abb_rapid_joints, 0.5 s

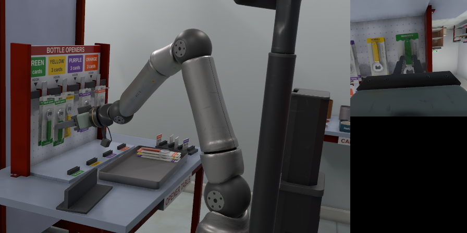R joints 19 17 -7 116 131 34 37, 646 -183 950, 95 0 -32, -1 100 -1, 22. Torso joints 340. Base. Camera -153 1003 1279, 32 -93 -19, -94 -34 7
MoveAbsJ [19.1,17.2,-6.7,116.3,130.6,33.8,36.9], vmax, fine, tool0;
g_MoveTo 22.3;
Set_torso [339.7];
Set_base [0.0,0.0,0.0];

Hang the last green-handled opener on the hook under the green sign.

MoveAbsJ [19.2,17.4,-6.7,116.1,130.6,34.0,36.8], vmax, fine, tool0;
g_MoveTo 0.2;
Set_base [0.0,-0.2,0.0];
